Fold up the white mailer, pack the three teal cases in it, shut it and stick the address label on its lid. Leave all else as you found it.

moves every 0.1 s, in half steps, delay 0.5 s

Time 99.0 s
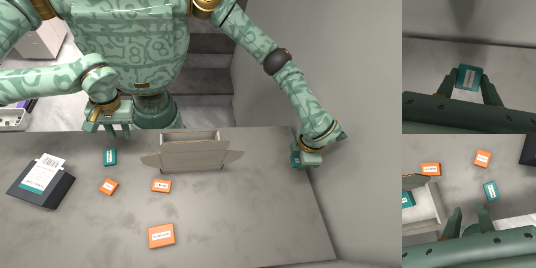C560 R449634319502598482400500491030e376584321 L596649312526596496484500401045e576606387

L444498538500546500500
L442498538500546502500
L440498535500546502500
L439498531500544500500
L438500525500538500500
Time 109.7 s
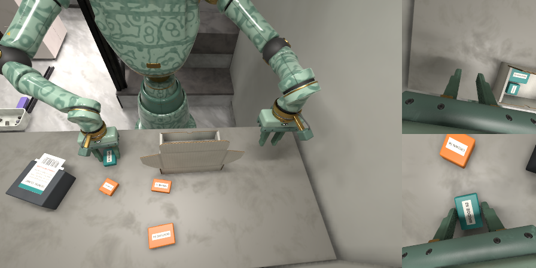C560 R430670315506597475403500476046e365610367 L564634318501599483400500492030e574606394

R500500500498500500497
R500500502
R500500502500500500500
hold
hold
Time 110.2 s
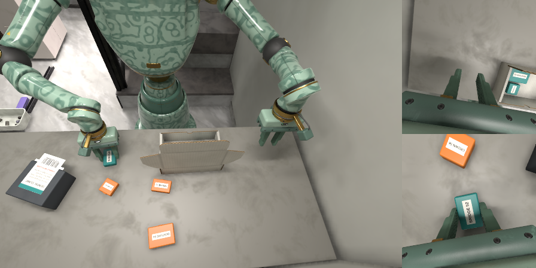C560 R430670315506597475403500476042e365610367 L564634318501599483400500492030e574606394

R508466501
R518432502500502500500
R530416501500504500500
R540420504500504500500
R552432503500504500500
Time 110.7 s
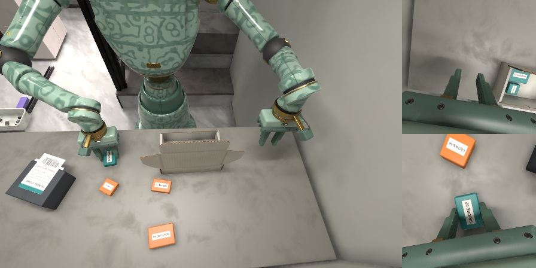C560 R430670315506597475403500476041e365610367 L564634318501599483400500492030e574606394

R560450504500506500500
R566472503500506500500
R570490503500506500500
R574498504500506500500
R576500506500506500500
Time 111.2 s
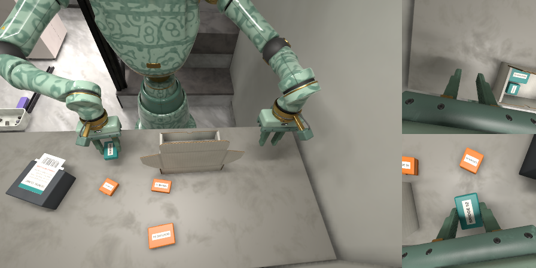C560 R439651316506597475402500479041e370601360 L564634318501599483400500492030e574606394

R582500504e577504492
R586500505498504500500e585504495
R592500505498506500500
R596500506498506500500
R600502506500506498500
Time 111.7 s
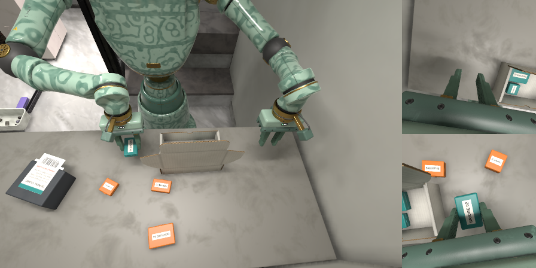C560 R458647316504597475401500484041e388598355 L564634318501599483400500492030e574606394

R598502506498504498500
R564500505498502500500
hold
hold
hold
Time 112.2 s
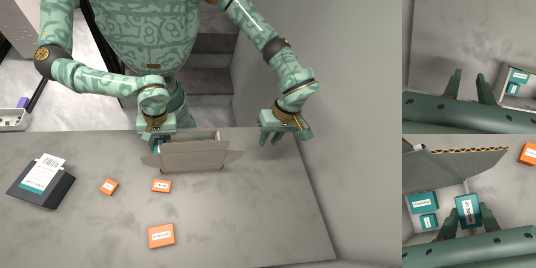C560 R483648318502597475401500489041e413598356 L564634318501599483400500492030e574606394

R500500500500500498500
hold
R500520500
R498558502
R498580502
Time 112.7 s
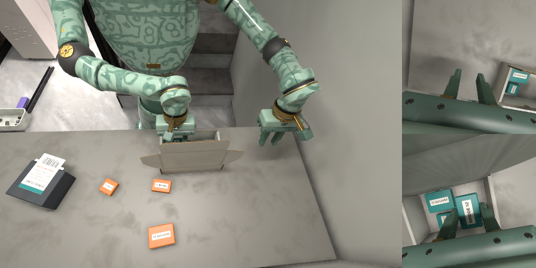C560 R491648318502597474400500490041e422597358 L564634318501599483400500492030e574606394

R500574502
R500556502
R500540502
R500526502
R500510500
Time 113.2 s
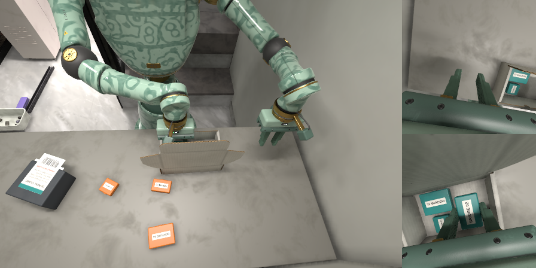C560 R491659318502597475400500491041e422602360 L564634318501599483400500492030e574606394

hold
hold
hold
hold
hold
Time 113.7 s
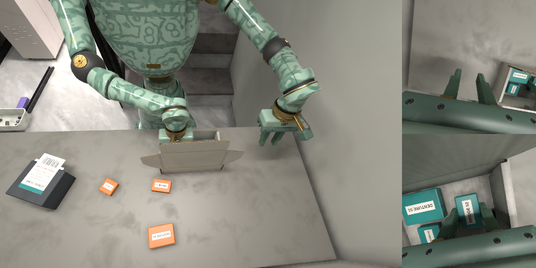C560 R491669318503597475400500491041e424607362 L564634318501599483400500492030e574606394

R498498502
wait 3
R500498502500500500511 L494498503495524506500
R500492502 L487496507489550513503
R500464502 L485496507488560517500
R500430502500500500505 L483494504488560517500
R499408506 L480494502488560515500e490516501
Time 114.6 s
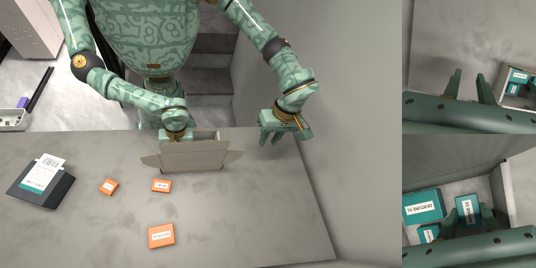C560 R491669318503597475400500490041e424607362 L564634318501599483400500492030e574606394

R497402514500498500494 L478496502488560515500e485516492
R484416522502480496500 L476494500488558515500
R465436527505462492490 L476494498488558517500
R433454521507448489500 L474492497488560515503
R410466517509440487495 L472492497486560515500
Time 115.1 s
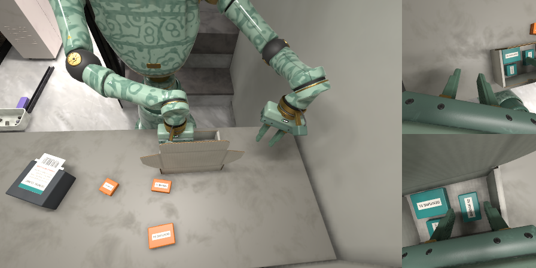C560 R491656319503597474400500490057e421602359 L560633319477595479410488542033e574609397

R407472505505436486500 L473492489482558514500
R419474490502436484500 L476492475478554516500
R430476473496438481500 L479492454474552515500
R436478459492440479500 L478492437472548513500
R445478452490442479500 L483494454481530508500
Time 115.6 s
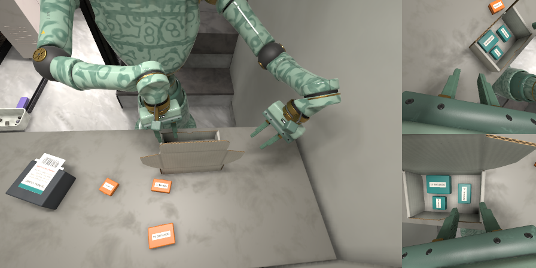C560 R478640324519597482410509456036e399599354 L554632318453588489449484584036e570609392

R457478451488442477500
R483482454482440478500 L502500500498500498500
R507486454478442478500
R526490446476444477500
R534492439474448479500 L500498500500500500500
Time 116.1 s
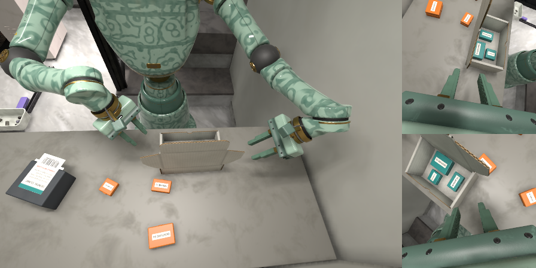C560 R459633316542591495451518415036e379604358 L547630307438578496492498600036e558600377

R528494461479466486500
R513498487
hold
hold
R510514501500500502497 L488514501500502500497
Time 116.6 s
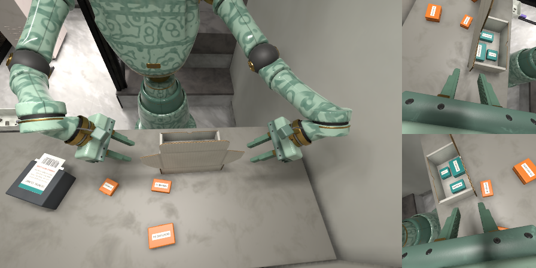C560 R461630302560580506504505400036e389604357 L548630307439579496492499600036e557600377

R522530502500500502496 L476530502500502500496e484530502
R528536505500500500500 L470538503500502500500
R524532504500500500494 L472534503500502500494
R516522504 L479522504
R510512503498500500474 L490512503500502500474
